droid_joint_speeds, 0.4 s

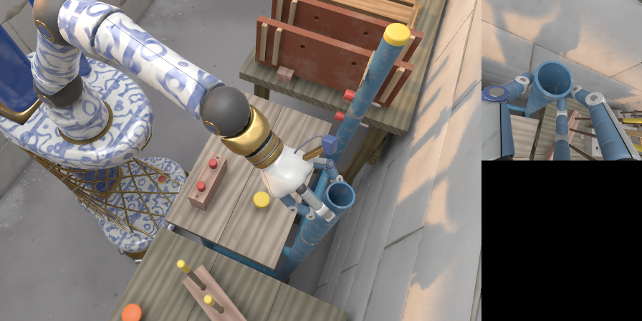R joints -3 26 -12 73 8 27 87, 764 -67 1272, 80 -10 -59, -13 -99 -1, 35, tips 0 -57 148, 8 5 147, -8 5 147. Torso joints 588. Base. Camera 714 -296 1869, -19 38 -90, 90 43 -1

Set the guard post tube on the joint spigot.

[0.00, 0.00, 0.00, 0.00, 0.00, 0.00, 0.00, 0.69, 0.000, -0.030, 0.001, 0.000, 0.000, 0.000, 0.000, 0.000, 0.000, 0.000, 0.000, 0.000, 0.000]
